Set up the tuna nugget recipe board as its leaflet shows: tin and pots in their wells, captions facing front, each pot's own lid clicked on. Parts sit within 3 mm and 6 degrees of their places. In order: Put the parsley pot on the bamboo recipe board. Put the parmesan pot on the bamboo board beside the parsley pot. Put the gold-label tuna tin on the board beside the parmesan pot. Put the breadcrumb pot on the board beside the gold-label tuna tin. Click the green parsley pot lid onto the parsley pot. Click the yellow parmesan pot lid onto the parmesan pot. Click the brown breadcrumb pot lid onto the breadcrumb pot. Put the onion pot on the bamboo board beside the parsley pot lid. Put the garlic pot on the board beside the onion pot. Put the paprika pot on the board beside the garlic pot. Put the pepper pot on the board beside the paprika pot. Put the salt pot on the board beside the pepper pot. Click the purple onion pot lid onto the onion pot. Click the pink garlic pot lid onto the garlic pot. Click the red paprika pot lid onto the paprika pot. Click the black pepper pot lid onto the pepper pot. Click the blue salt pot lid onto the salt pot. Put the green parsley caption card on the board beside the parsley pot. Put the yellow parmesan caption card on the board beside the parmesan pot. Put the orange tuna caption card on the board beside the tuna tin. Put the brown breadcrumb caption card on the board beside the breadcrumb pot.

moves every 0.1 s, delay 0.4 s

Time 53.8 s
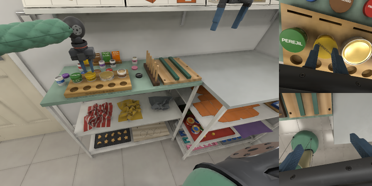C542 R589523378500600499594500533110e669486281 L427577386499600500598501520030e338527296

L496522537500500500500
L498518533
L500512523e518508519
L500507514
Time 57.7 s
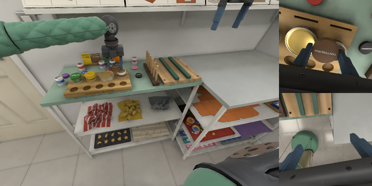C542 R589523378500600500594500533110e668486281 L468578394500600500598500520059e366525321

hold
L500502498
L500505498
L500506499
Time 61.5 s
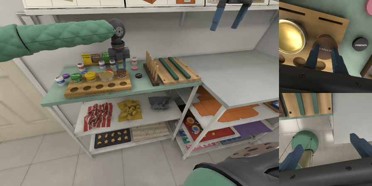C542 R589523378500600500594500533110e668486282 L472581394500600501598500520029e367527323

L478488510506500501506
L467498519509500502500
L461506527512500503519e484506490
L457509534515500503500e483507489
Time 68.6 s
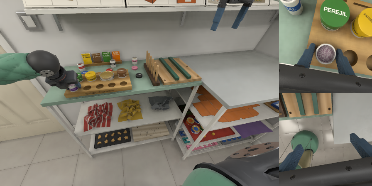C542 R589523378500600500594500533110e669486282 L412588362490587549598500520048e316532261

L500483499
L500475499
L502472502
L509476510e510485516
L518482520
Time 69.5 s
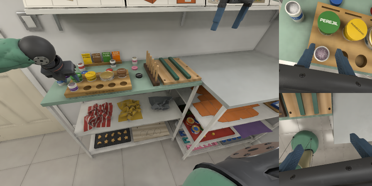C542 R589523378500600500594500533110e669486282 L415575366490587549598500520048e320525266

L535498539
L535500539501500500506
L535501539e538500544
L535502539e539499541
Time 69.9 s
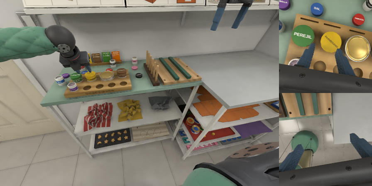C542 R589523378500600499594500533110e669486281 L429573382490587549598500520048e332521286

L536502540e540503540
L536502539e541506538
L535503539e542507536
L535504540e544508535
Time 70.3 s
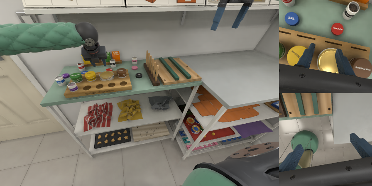C542 R589523378500600500594500533110e669486281 L445574400490587549598500520054e348520305

L534503539e544509532
L535503539e547510531
L535505540e550511530
L534505539e551512528
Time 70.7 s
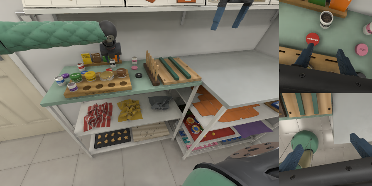C542 R589523378500600500594500533110e668486281 L461576418490587548598500520054e366522320

L532505536e550512525
L530504533
L521503525
L513503515
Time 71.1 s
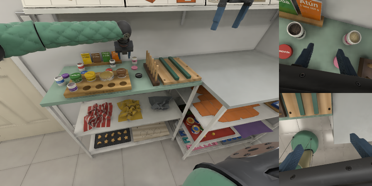C542 R589523378500600500594500533110e668486281 L477578435490587548598500520054e385524331

L505500507
L500498501
hold
hold
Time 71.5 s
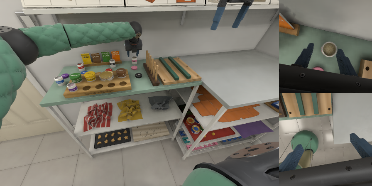C542 R588523377500600500594500533110e668486280 L488581448490587549598500520054e400528337

L500505499
L500511499
L499515499
L499516498e505511503
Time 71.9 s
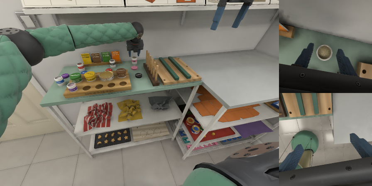C542 R588523377500600500594500533110e668486280 L489581450490587549598500520054e400528338

L500513498
L500507499
L499504499
hold
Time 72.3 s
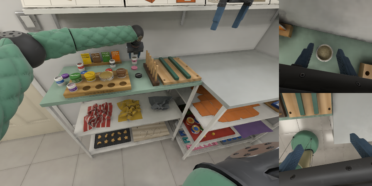C542 R588523377500600500594500533110e668486281 L489587450490587549598500520054e400532338

hold
L499498498500500500476
hold
L500498499
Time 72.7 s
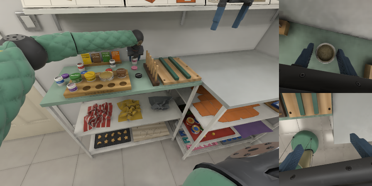C542 R588523377500600500594500533110e668486280 L489591450490586549598500520054e400533338

hold
hold
hold
hold
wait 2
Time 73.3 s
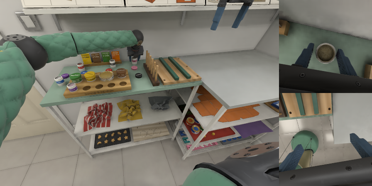C542 R588523377500600500594500533110e668486280 L490591450490587549598500520039e400533338

hold
L498492496
L495487492
L489483481
L483482469e475490489
L476483461e467489485
L473484456e463491482
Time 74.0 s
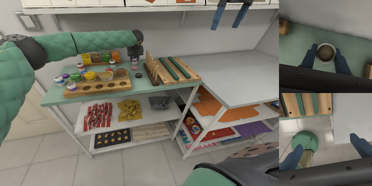C542 R588523377500600500594500533110e668486280 L489589449490586549598500520039e398532337

L471486454e462492480
L471488454e463493479
L470489455e464495478
L470491455e464496476
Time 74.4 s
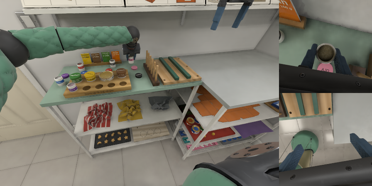C542 R588523377500600500594500533110e668486280 L481583435490586550598500520039e383525330

L468492453e464498474
L468492454e464498472
L467493454e465497470
L467495455e466499469
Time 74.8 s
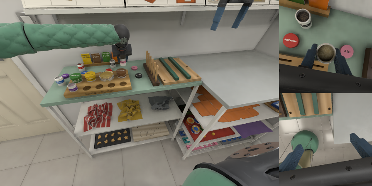C542 R589523378500600500594500533110e668486281 L470579418490586550598500520039e369522322

L467498456e466504468
L466499456e466504465
L465501456e467505463
L465504458e468507462
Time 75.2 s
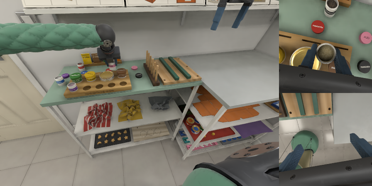C542 R589523378500600500594500533110e669486281 L454575396490586550598500520039e348519305

L466508461e471509463
L470511466
L479512476
L488511487
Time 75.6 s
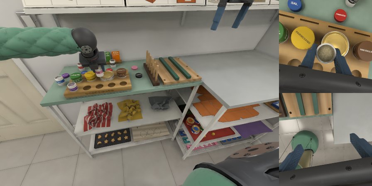C542 R589523378500600500594500533110e669486281 L439576378490586550598500520039e333521287

L495506494
hold
hold
hold
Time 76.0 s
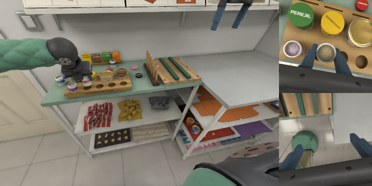C542 R589523378500600500594500533110e669486282 L428581366490586549598500520039e324525276

L499502498
L499506498
L499509499
L499510499
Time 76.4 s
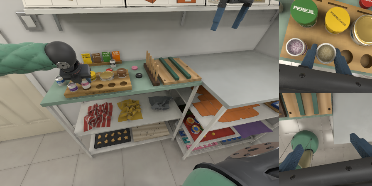C542 R589523378500600500594500533110e669486281 L428582365490587549598500520039e324526276

L500508499
L500505499
hold
L499500499500500499510
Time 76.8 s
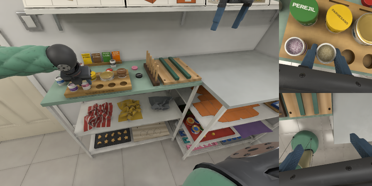C542 R589523378500600500594500533110e669486282 L427586365490587549598500520039e324528276

L499499499500500499509
hold
hold
hold
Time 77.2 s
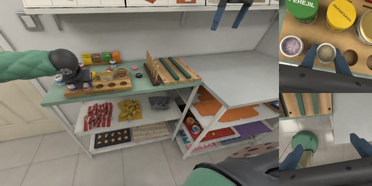C542 R589523378500600500594500533110e669486281 L428588365490587549598500520039e324529276

hold
L500492498e501495501
L500484499e501491500
L499477500e502490500
L497474504e502490500
L492476515e503492502
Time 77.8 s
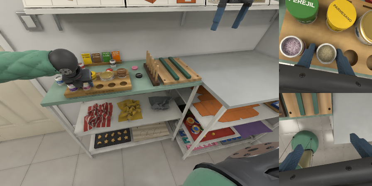C542 R589523378500600500594500533110e669486282 L427588365491587549598499520048e324528276

L487482527e505495506
L482489537e505500509
L477494543501500501506e505504511
L475499546e506507513
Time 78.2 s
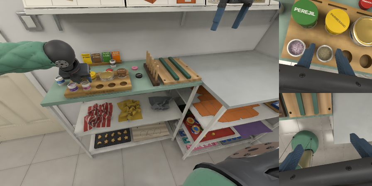C542 R589523378500600500594500533110e669486282 L427578367491587549598500520048e324524275

L475501545e507509515
L475502544e507508515
L474504544e508508516
L474506544e510508518
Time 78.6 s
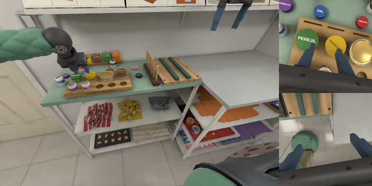C542 R589523378500600500594500533110e669486282 L418575384490587549598500520051e326524278

L475506542e510509518
L475507541e510511518
L478507537e511511519
L484506525e509508515
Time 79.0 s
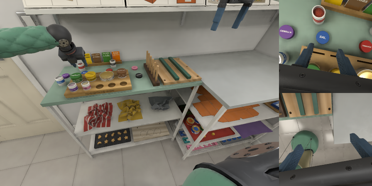C542 R589523378500600500594500533110e669486281 L407577405490587549598500520054e329527284

L490503515
L495501506
L498499501
hold
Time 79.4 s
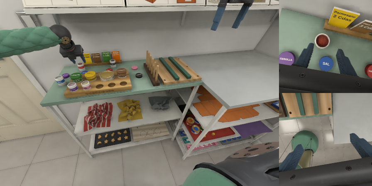C542 R589523378500600500594500533110e669486281 L398580422490587549598500520054e333530290

hold
L499506499
L498513500
L499516500
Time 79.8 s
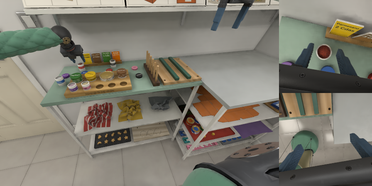C542 R589523378500600500594500533110e669486281 L396581425490586549598500520054e333531291

L500516499
L500513498500501500500
L499509498
L499504499
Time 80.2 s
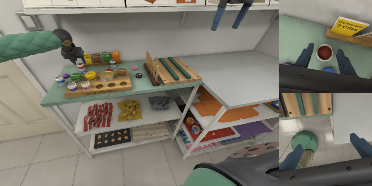C542 R589523378500600500594500533110e669486281 L396587425490586549598500520054e333533291

hold
hold
L500498498500500500476
hold
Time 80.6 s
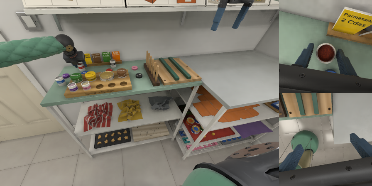C542 R589523378500600500594500533110e669486281 L396591425490586549598500519054e333536291

L499498499
hold
hold
hold
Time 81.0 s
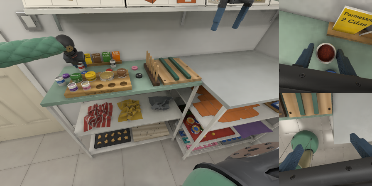C542 R589523378500600500594500533110e669486281 L396591425490587549598500519042e333536291

L501492497e503496503
L504484494
L511477484
L519475474
L526474468e499487495
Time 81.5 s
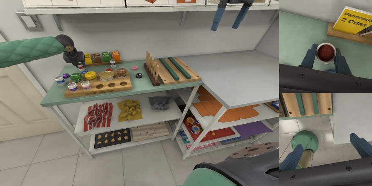C542 R589523378500600500594500533110e669486281 L396591425490587549598500519039e333535291

L530476463e500486496
L531480462e500487496
L532482461e501489498
L533485460e502490499
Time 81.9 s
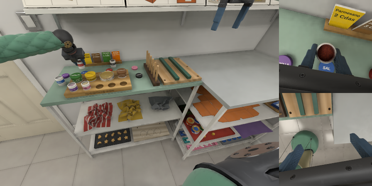C542 R589523378500600500594500533110e669486281 L400583419490586550598500519039e332531289

L533488460e503491501
L534492459e504493503
L535495458e505494505
L534503459e507496508
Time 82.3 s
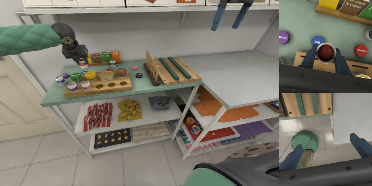C542 R589523378500600500594500533110e669486281 L416573401490586550598501519039e331523285

L532509461e507499510
L529517464e507504512
L523522470e508508513
L515521481e505510511
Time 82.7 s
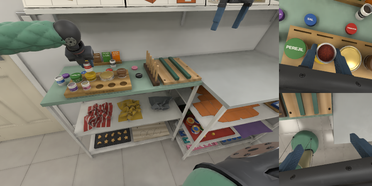C542 R589523378500600500594500533110e669486281 L431570383490586550598501519039e332519286

L506515491e503509507
L502508496
L500502498
hold
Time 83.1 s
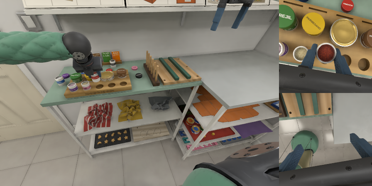C542 R589523378500600500594500533110e669486282 L442579369490586549598501519039e334521290

hold
L500502499500500499500
L500506500
L499509500
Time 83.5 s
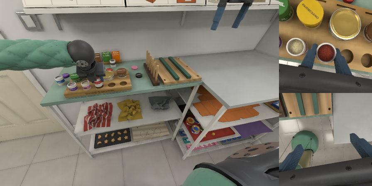C542 R589523378500600500594500533110e669486281 L444582368490587549598500519039e334522290

L500510499
L500508498
L500505498
L499502499
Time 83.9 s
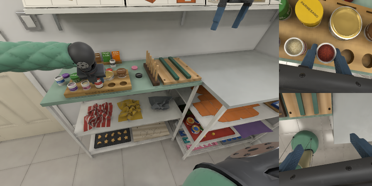C542 R589523378500600500594500533110e669486281 L444585368491587549598500519039e334524290

L499501499500500500510
L499500499500500500509
hold
hold
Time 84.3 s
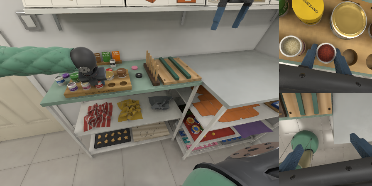C542 R589523378500600500594500533110e669486281 L444588368491587549598500519039e334526291

L500498499
hold
hold
hold
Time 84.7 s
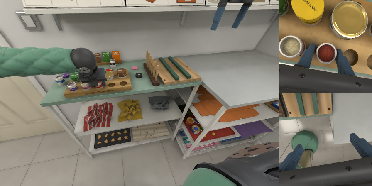C542 R589523378500600500594500533110e669486281 L444588368491587549598500519048e334526291

L499491499
L499483499e502491500
L500478500e503488500
L500476504e504489501
L501480516e509493508
L502483531e513496515
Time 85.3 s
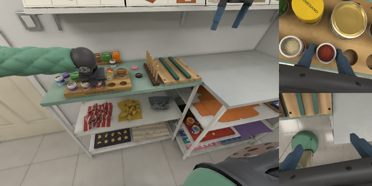C542 R589523378500600500594500533110e669486281 L444586368491587549598500519048e334524290

L503489542e517500521
L503493550500499500506e520502525
L503496552e522505527
L503498553501500500500e523506527
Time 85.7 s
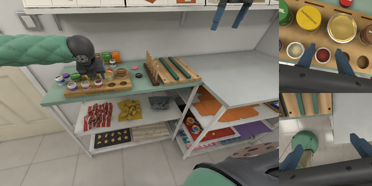C542 R589523378500600500594500533110e669486282 L444577374491587549598500519048e337520293

L503500553e524508527
L503501551e526508527
L504503552e528509528
L504504551e529511528
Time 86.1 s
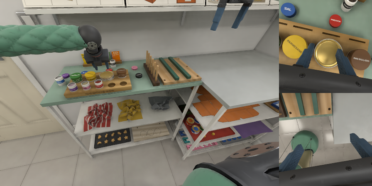C542 R589523378500600500594500533110e669486281 L446575396490587548598500520054e346520303

L503506548e529511526
L503508544
L502508531
L501507518
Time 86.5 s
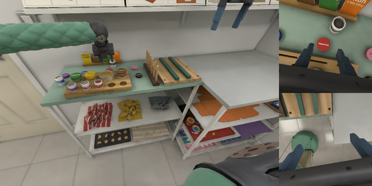C542 R589523378500600500594500533110e669486281 L448577419490587548598500520054e357523314

L499502507
hold
hold
L500499499
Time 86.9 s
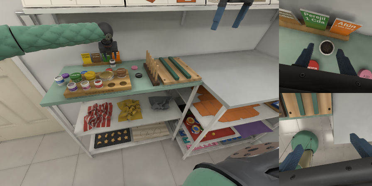C542 R589523378500600500594500533110e668486280 L449580436490587548598500520054e365527320

hold
hold
L500505499
L501512499
